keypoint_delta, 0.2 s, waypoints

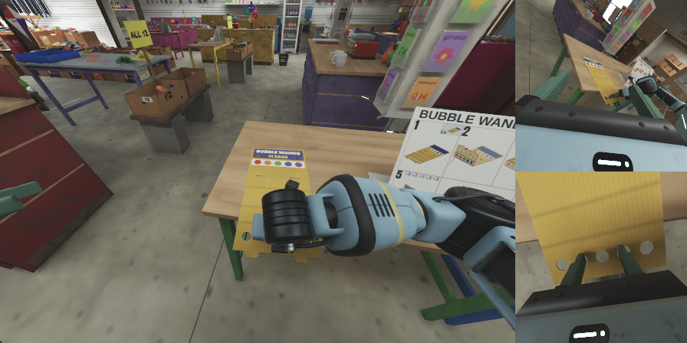R 50 420 212, 4 94 34, 100 0 -10, 58. L -355 201 162, 70 14 70, 69 -41 -60, 110. Base. Head 3 43. Camera 438, 0 68 73, 100 0 0

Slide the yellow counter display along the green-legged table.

R499500499486500500512500497 L500500500 B500500500
